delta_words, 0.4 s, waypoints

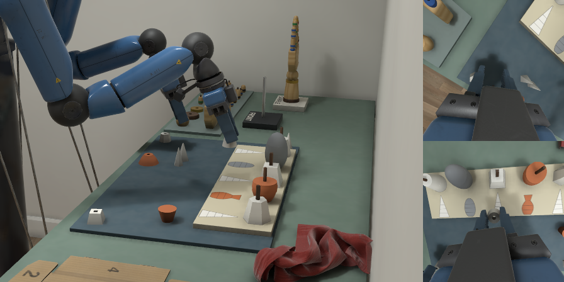R 54 490 1493, 37 93 -4, -9 -1 -100, 29. L -79 526 1764, 34 94 3, 23 -5 -97, 40. Base. Camera 1382, 0 32 95, 100 -1 0

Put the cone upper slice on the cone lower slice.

R right 83 up 4 away 99 ccw 7 close 6 L left 44 down 4 away 37 tipaway 3 ccw 5 tipright 1 B500500500
